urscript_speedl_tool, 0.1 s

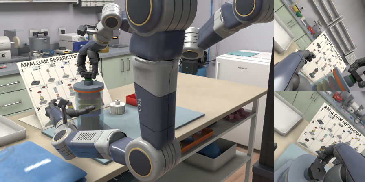R -173 259 1113, 1 100 1, -72 0 69, 34, tips 15 23 124, 25 74 126, 6 71 125, -10 41 57, -22 41 52. L -215 342 1017, 38 -10 92, 92 0 -39, 96, tips 15 28 114, 21 -122 114, 4 -122 115, -13 -123 112, -28 -118 92. Base. Camera 515, 0 28 96, 100 0 0

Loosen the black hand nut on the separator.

speedl(in_tool([0.000, 0.000, -0.004, 0.01, 0.00, -1.93]), a=5) # right
rq_move(204) # right
set_thumb([0.000, 0.000, 0.000]) # right
set_index([0.000, 0.000, 0.000]) # right
set_middle([0.000, 0.000, 0.000]) # right
set_ring([0.000, 0.000, 0.000]) # right
set_little([0.000, 0.000, 0.000]) # right
speedl(in_tool([0.000, 0.000, 0.000, 0.00, 0.00, 0.00]), a=5) # left
rq_move(0) # left
set_thumb([0.000, 0.000, 0.000]) # left
set_index([0.000, 0.000, 0.000]) # left
set_middle([0.000, 0.000, 0.000]) # left
set_ring([0.000, 0.000, 0.000]) # left
set_little([0.000, 0.000, 0.000]) # left
set_base([0.000, 0.000, 0.00])
